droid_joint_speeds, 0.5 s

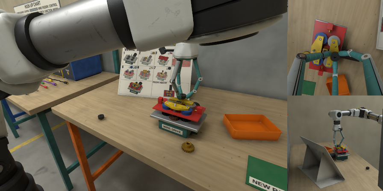R joints -45 111 53 92 -78 89 -143, 518 -415 948, 0 0 -100, 95 -31 0, 22, tips 0 -18 199, 15 9 199, -15 9 199. Torso joints 268. Base. Camera -4 -593 1205, 74 52 -42, 55 -83 -5

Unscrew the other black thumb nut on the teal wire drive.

[0.07, 0.01, -0.09, 0.00, 0.03, -0.03, 0.38, 0.85, 0.000, -0.035, 0.011, 0.037, 0.026, 0.015, -0.039, 0.019, 0.014, 0.000, 0.000, 0.000, 0.000]
